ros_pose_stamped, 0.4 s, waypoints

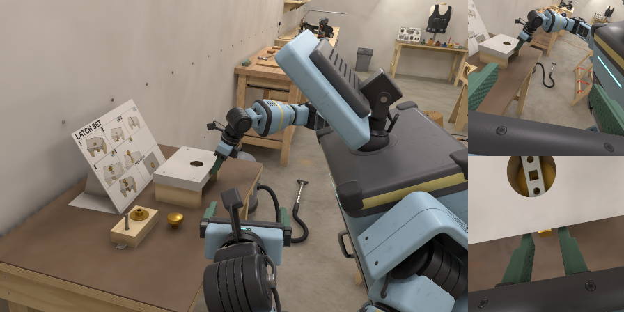R 474 -461 106, 33 -6 -94, -19 -98 -1, 30. L 358 211 365, -3 -99 -12, -100 3 3, 110. Camera 371 772 724, 3 -91 -41, -99 -7 7
right_pose: {position: {x: 0.4742, y: -0.4609, z: 0.1063}, orientation: {x: 0.981, y: -0.094, z: 0.171, w: 0.013}}
right_gripper: {position: 0.0300}
left_pose: {position: {x: 0.3582, y: 0.2112, z: 0.3649}, orientation: {x: 0.530, y: -0.527, z: 0.454, w: 0.485}}
left_gripper: {position: 0.1100}

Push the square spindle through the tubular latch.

right_pose: {position: {x: 0.4844, y: -0.4254, z: 0.1553}, orientation: {x: 0.980, y: -0.093, z: 0.176, w: 0.016}}
left_pose: {position: {x: 0.3579, y: 0.2113, z: 0.3650}, orientation: {x: 0.530, y: -0.527, z: 0.455, w: 0.484}}
